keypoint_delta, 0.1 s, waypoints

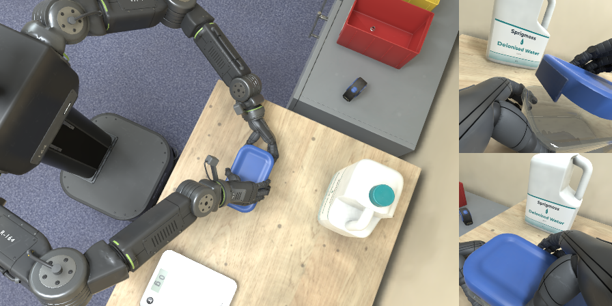R 53 942 127, 15 86 49, 95 1 -31, 81, tips 12 -14 101, 18 94 101, 4 93 103, -10 91 102, -23 92 83. L 80 1010 184, -33 49 -81, -93 0 37, 73, tips 12 7 104, 17 -79 105, 4 -78 106, -10 -72 102, -22 -72 92. Camera 1042, 1 98 20, 100 -1 0

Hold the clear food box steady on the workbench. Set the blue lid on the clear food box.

R505519512503506490495503494t498513503i500491503m500498500r500497500l500500501 L499500500515500494488500506t500481503i500513501m500506500r500500500l500499499
